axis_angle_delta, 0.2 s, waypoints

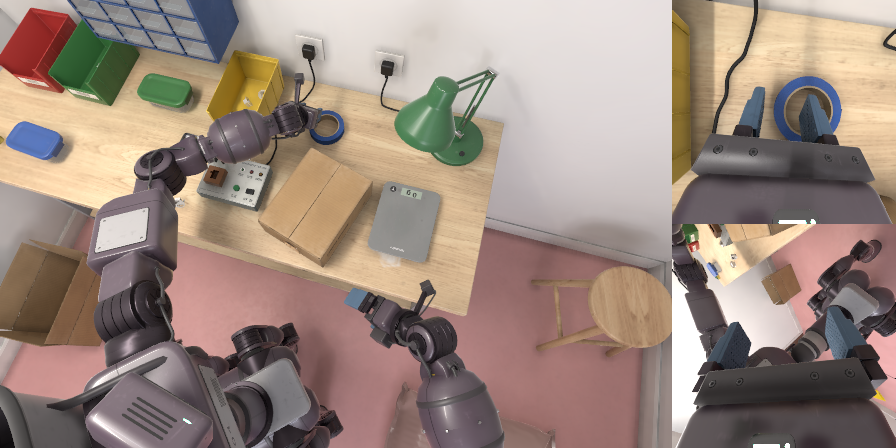R 497 52 243, -39 63 -67, 28 -62 -74, 94. L 653 665 76, 53 43 -73, 63 -77 0, 45. Camera 436 -20 1090, 11 31 -95, 88 -47 -5

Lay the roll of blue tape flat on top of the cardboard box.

right position: 0.0 0.0 0.0
left position: 0.5 0.1 -1.2
